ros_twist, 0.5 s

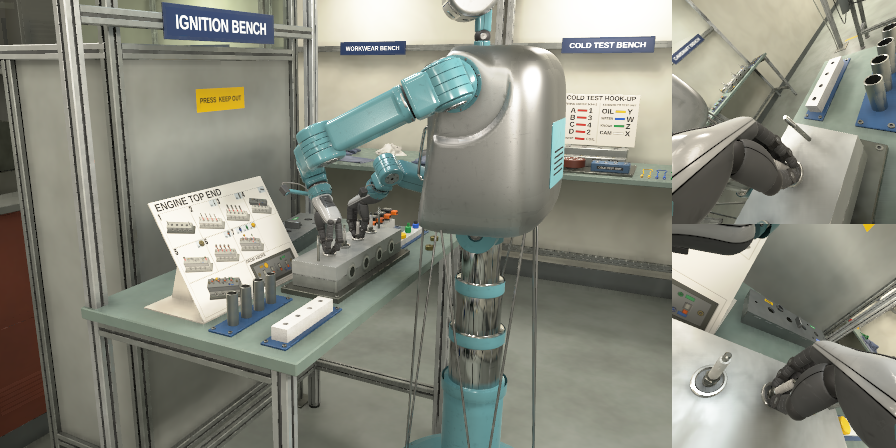R 362 -26 106, 0 0 -100, 90 -45 0, 4, tips 14 36 124, 24 58 125, 6 52 124. L 368 149 106, 0 0 -100, 88 -47 0, 4, tips 16 -37 124, 24 -53 125, 6 -59 125. Base. Camera -394 1513 572, 46 -85 -25, -88 -48 0

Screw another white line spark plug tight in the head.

right_twist: {linear: {x: 0.001, y: 0.001, z: 0.000}, angular: {x: 0.01, y: 0.00, z: 0.29}}
right_gripper: {position: 0.007}
right_thumb: {thumb_x: -0.010, thumb_y: -0.024, thumb_z: 0.006}
right_index: {index_x: 0.003, index_y: 0.018, index_z: 0.005}
right_middle: {middle_x: 0.001, middle_y: 0.005, middle_z: 0.000}
left_twist: {linear: {x: -0.001, y: 0.001, z: 0.001}, angular: {x: 0.00, y: 0.00, z: 0.28}}
left_gripper: {position: 0.007}
left_thumb: {thumb_x: 0.004, thumb_y: 0.021, thumb_z: 0.005}
left_index: {index_x: 0.002, index_y: -0.008, index_z: 0.002}
left_middle: {middle_x: 0.000, middle_y: -0.010, middle_z: 0.003}
cmd_vel: {linear: {x: 0.000, y: 0.000}, angular: {z: 0.000}}
